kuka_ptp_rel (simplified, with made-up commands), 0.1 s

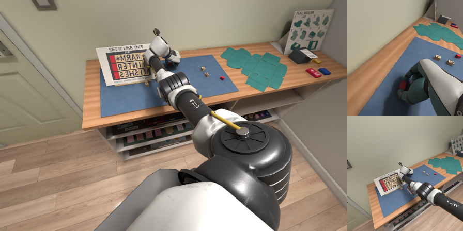R joints 62 26 25 -28 -67 110, 600 -632 31, 37 -17 -91, -42 -91 0, 11, tips 15 28 124, 15 65 126, 6 43 74, -10 40 66, -21 39 60. Torso joints 267. Base. Head -47 52. Camera 92 -60 567, 33 -45 -83, -73 -68 7

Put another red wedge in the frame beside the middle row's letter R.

PTP_REL {A1 -0.13, A2 -0.06, A3 0.31, A4 0.03, A5 -0.21, A6 -0.02}
GRIP(0.0)
SET_index({index_x 0.0, index_y -1.5, index_z 0.1})
